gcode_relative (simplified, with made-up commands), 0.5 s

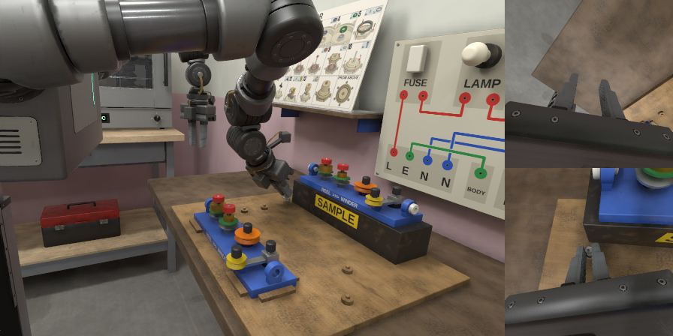R 592 26 49, 64 28 -72, 44 -90 4, 11. L 390 284 134, 0 0 -100, 63 -77 0, 33. Camera 271 -692 316, 29 92 -26, 96 -29 5

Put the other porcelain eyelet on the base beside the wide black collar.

T1 G91 G1 X-4.0 Y-65.4 Z26.7 A-27.3 B1.7 C15.1 S0.0
